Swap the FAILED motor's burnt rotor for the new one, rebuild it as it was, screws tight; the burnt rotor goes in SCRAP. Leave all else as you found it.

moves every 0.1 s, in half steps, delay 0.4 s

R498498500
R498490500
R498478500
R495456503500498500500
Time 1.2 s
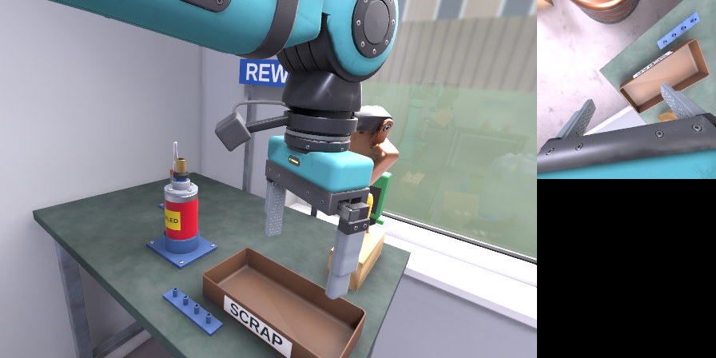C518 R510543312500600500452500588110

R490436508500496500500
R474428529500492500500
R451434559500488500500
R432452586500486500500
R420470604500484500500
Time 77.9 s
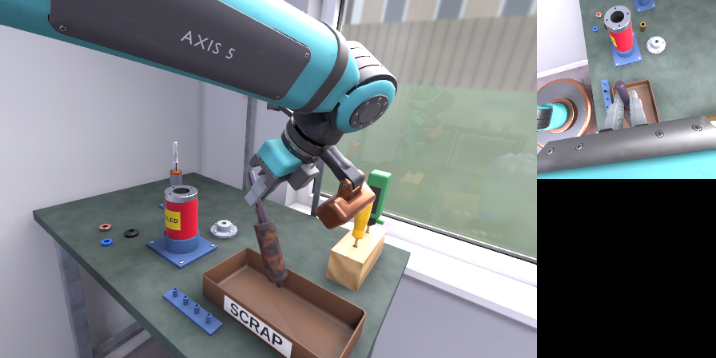C518 R496544354455582536562500578011

R530572471472500468500
R533572470470500465500
R528568475471500463500
R522560482473500464500
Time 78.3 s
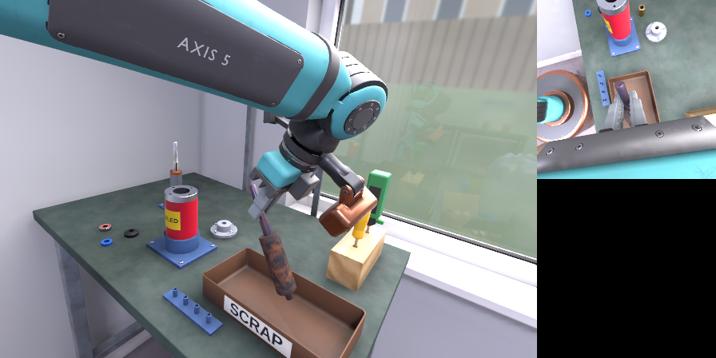C518 R498550352462588530562500578011

R508556491473500464500
R494552501471500463500
R483552511471500463500
R479552514471500463500
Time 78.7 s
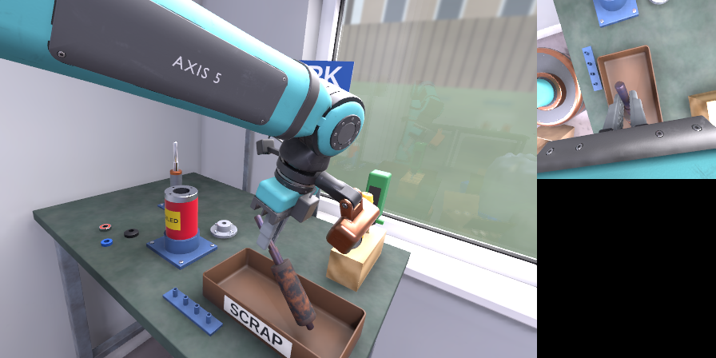C518 R503563348478596517562501578011

R481552514473500464500
R481554512472500466500
R485552511474500466500
R488550508476500469500
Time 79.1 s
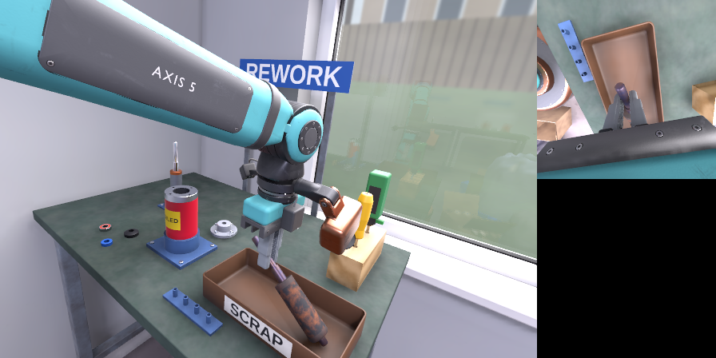C518 R503571348499600501562500578012

R491546504477500471500
R493540503480500476500
R496534501486500481500
R498526500490500488500
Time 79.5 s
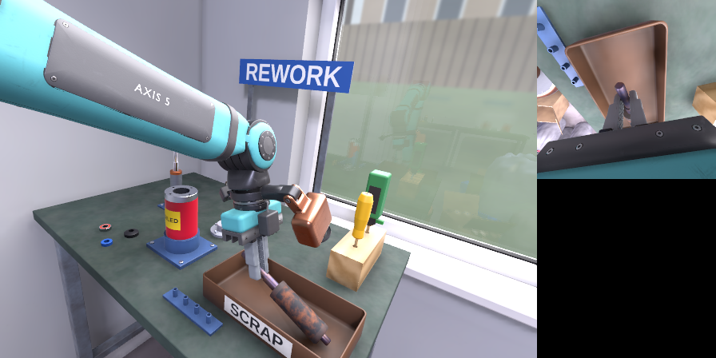C518 R501580350520597484563500578012

R498520498493500493500
R498516498495498495500
R498512498497500495500
hold
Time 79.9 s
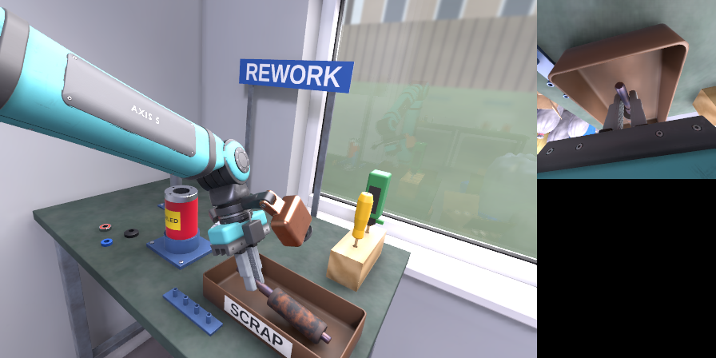C518 R500587351535589472563500578012

hold
hold
hold
R498492498500500500500
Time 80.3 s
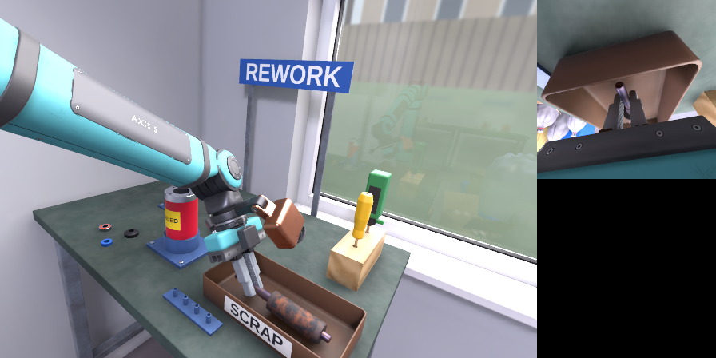C518 R500590351540586468562500578011

hold
hold
hold
hold
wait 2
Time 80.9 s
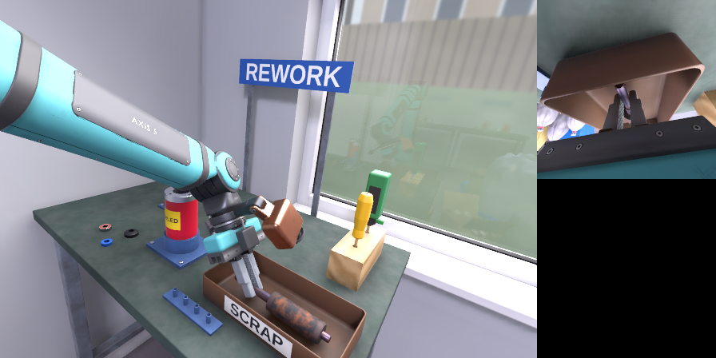C518 R500590351541585468562500578011

hold
hold
R498498498500500500518
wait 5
R500496498
